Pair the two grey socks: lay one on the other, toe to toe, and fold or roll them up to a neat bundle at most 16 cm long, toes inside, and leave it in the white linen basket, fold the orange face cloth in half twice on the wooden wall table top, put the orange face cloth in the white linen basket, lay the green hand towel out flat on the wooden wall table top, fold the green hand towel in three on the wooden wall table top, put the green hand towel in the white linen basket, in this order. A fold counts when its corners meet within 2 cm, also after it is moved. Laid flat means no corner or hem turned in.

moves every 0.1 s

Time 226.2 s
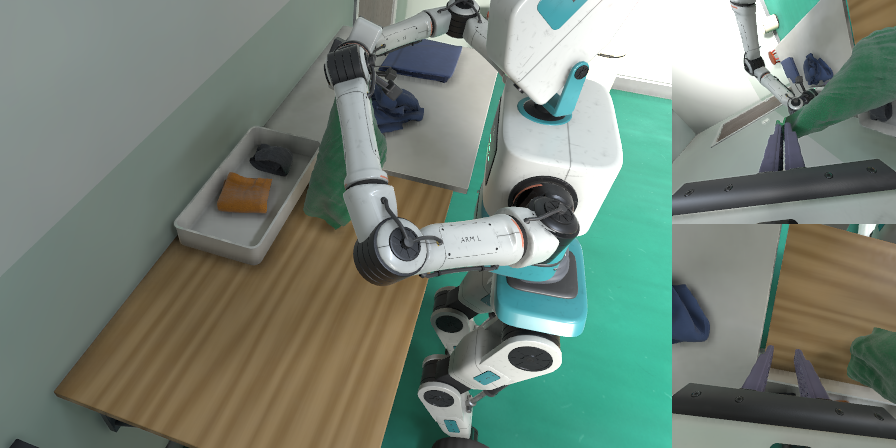C545 R518717554500600500474500404038e585642588 L516622502514531594461589476004e522638375

hold
hold
hold
hold
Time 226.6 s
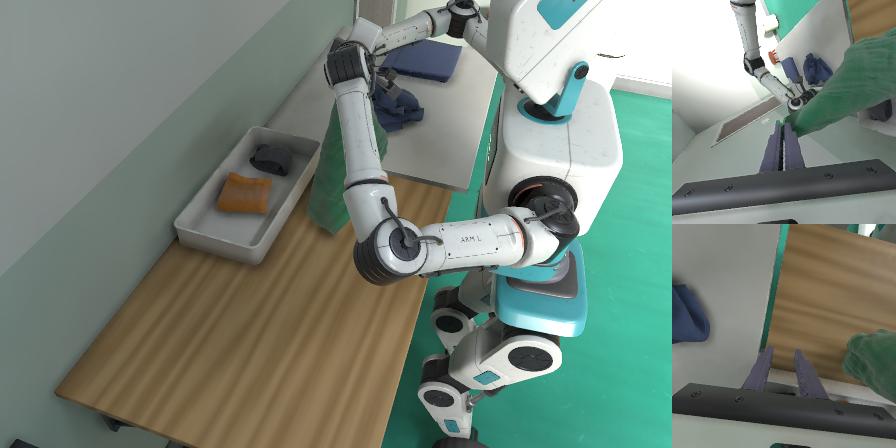C545 R518717554500600500474500404038e585642588 L516622502514531594461589476004e522638375

L500500500501500500500
hold
hold
hold
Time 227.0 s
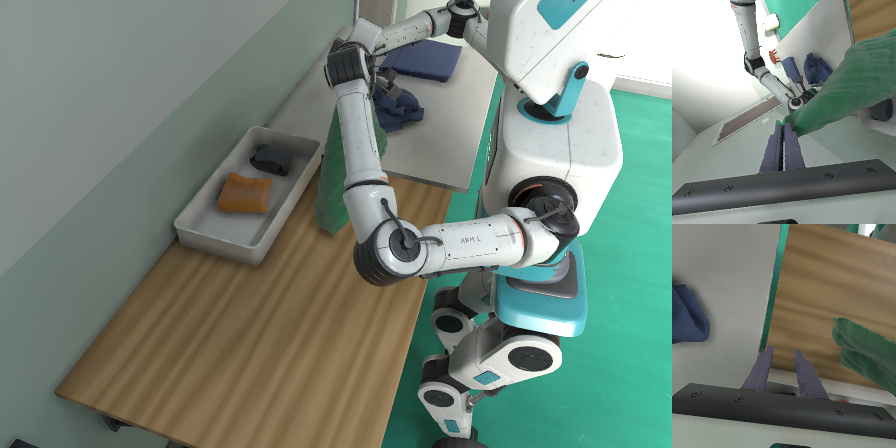C545 R518717554500600500474500404038e585642588 L516622502514530594461589477004e522638375

hold
hold
hold
hold
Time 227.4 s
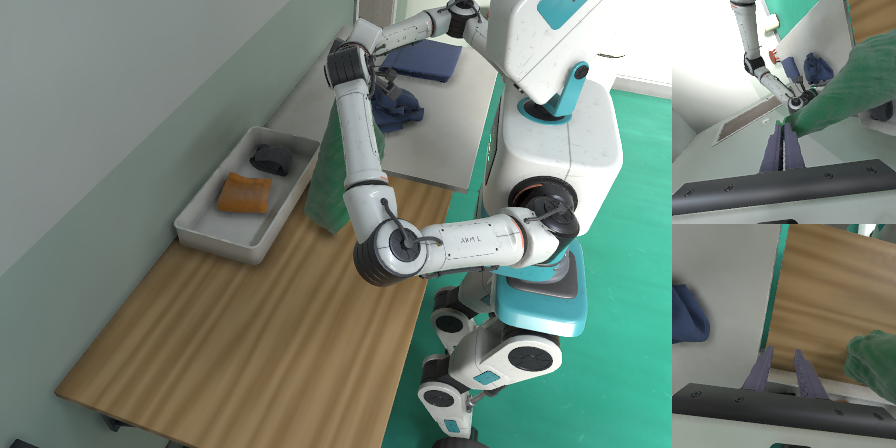C545 R518717554500600500474500404038e585642588 L516622502514531594461589477004e522638375

hold
hold
hold
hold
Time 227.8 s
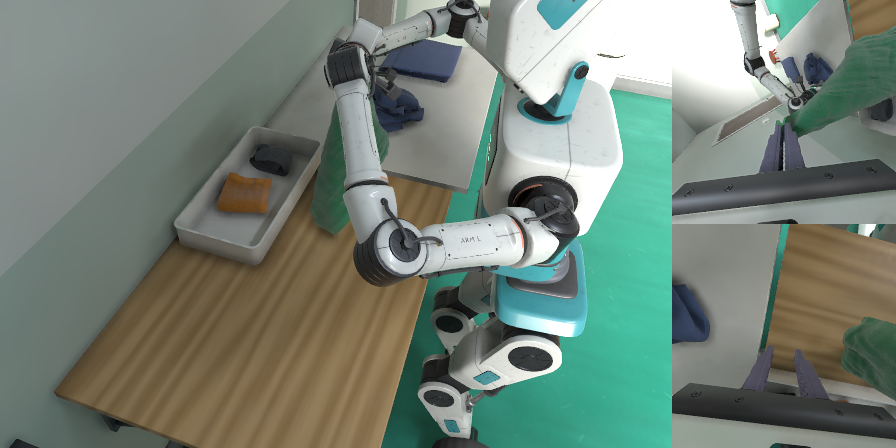C545 R518717554500600500474500404038e585642588 L516622502514531594461589477004e522638375

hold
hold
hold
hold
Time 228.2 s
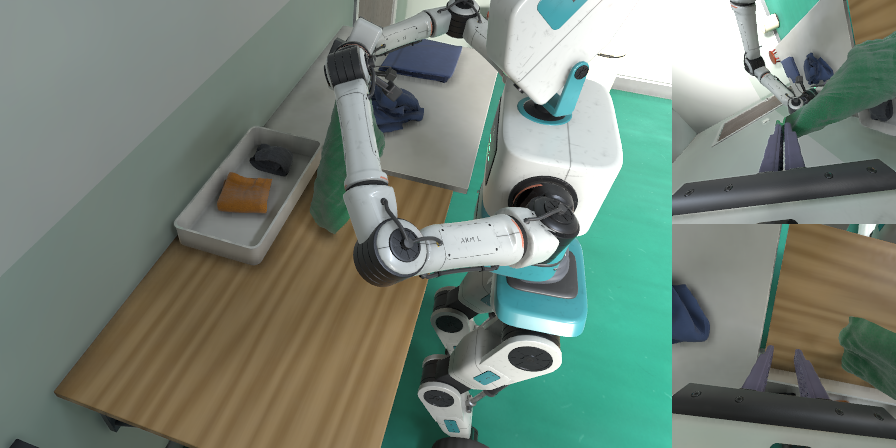C545 R518717554500600500474500404038e585642588 L516622502514531594461589477004e522638375

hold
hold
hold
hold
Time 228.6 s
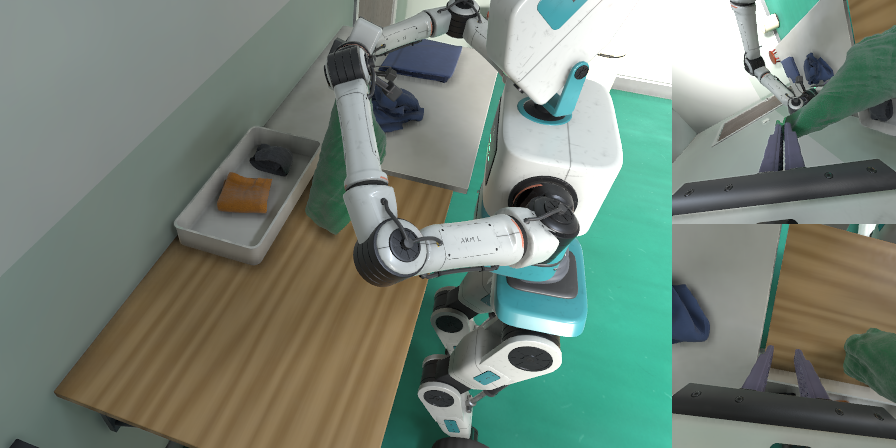C545 R518717554500600500474500404038e585642588 L516622502514531594461589477004e522638375

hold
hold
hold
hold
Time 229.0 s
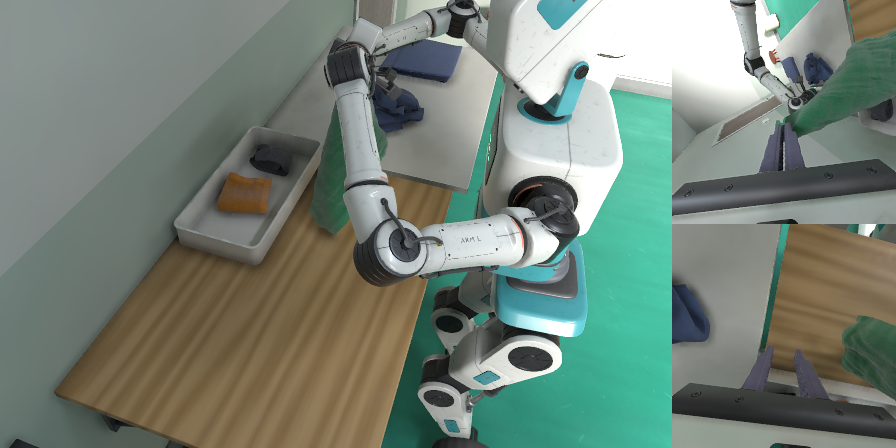C545 R518717554500600500474500404038e585642588 L516622502514531594461589477004e522638375

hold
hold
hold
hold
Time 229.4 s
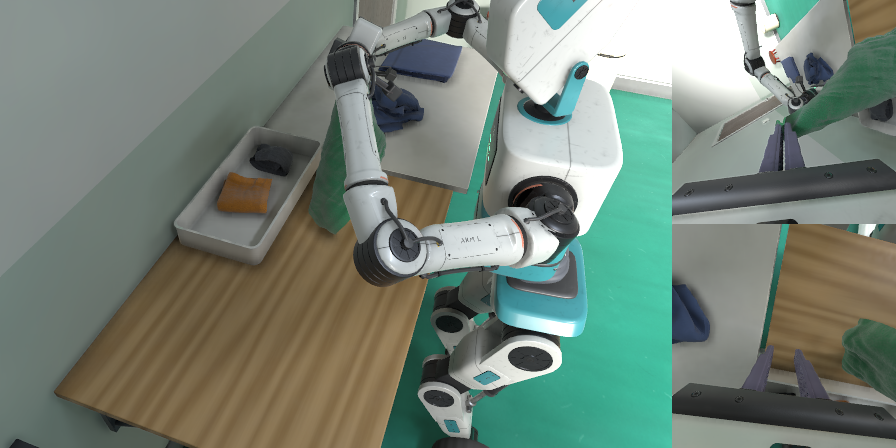C545 R518717554500600500474500404038e585642588 L516622502514531594461589477004e522638375

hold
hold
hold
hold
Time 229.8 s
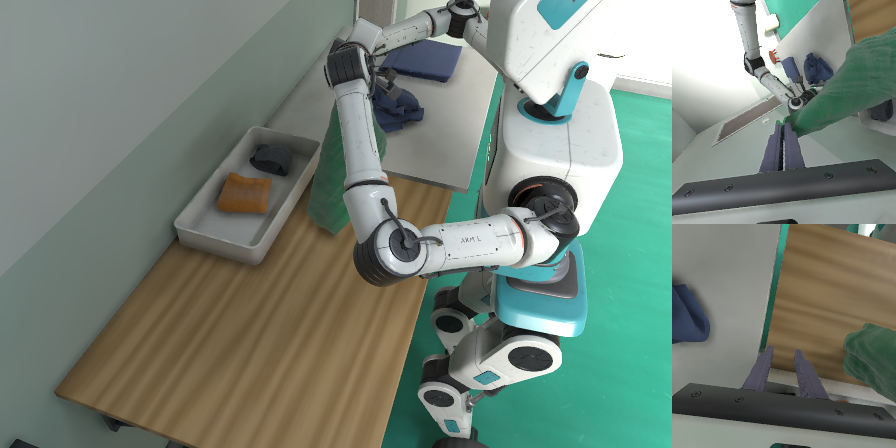C545 R518717554500600500474500404038e585642588 L516622502514531594461589477004e522638375

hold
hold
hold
L497505490497500501500
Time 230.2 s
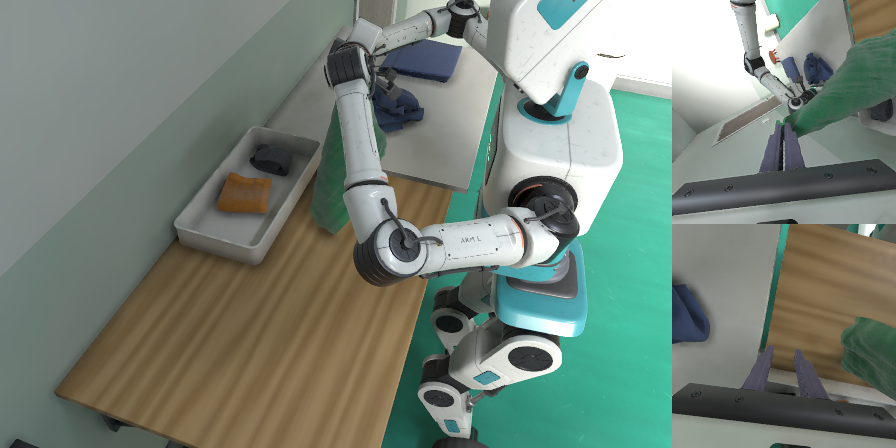C545 R518717554500600500474500404038e585642588 L516622502514531594461589477004e522638375

L494512479494500501500
L491518468491500501500
L488524460488501502500
L487526456486501502500
